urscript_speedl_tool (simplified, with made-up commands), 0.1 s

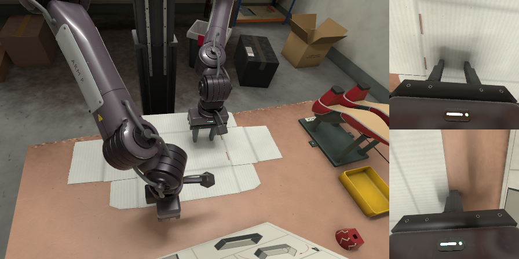R -14 547 185, 0 100 -1, 20 -1 -98, 0. L 87 545 415, 0 100 0, -98 0 -20, 45. Base. Camera 559, 8 77 63, 99 -11 0

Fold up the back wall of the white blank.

right: speedl(in_tool([-0.001, -0.014, -0.003, 0.00, 0.00, 0.00]), a=5)
right: rq_move(255)
left: speedl(in_tool([0.004, 0.001, 0.001, 0.00, 0.00, 0.00]), a=5)
left: rq_move(150)
set_base([0.000, 0.000, 0.00])
